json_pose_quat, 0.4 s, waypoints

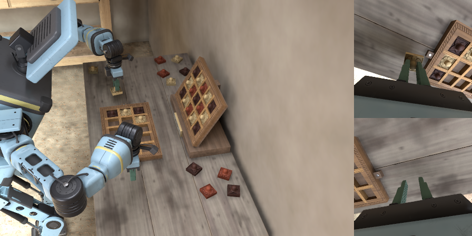R 468 -305 82, 0 -1 -100, 0 -100 1, 30. L 467 246 91, 0 0 -100, 18 -98 0, 18. Base. Camera 385 -1309 1238, 18 73 -66, 98 -22 3
{"right": {"position": [0.468, -0.305, 0.082], "rotation": [0.004, 1.000, 0.000, -0.002], "gripper": 0.030}, "left": {"position": [0.467, 0.246, 0.091], "rotation": [0.002, -0.996, -0.089, 0.000], "gripper": 0.018}, "base": [0.000, 0.000, 0.000]}

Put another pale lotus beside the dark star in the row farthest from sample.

{"left": {"position": [0.437, 0.089, 0.087], "rotation": [-0.002, -1.000, -0.013, 0.000], "gripper": 0.000}}
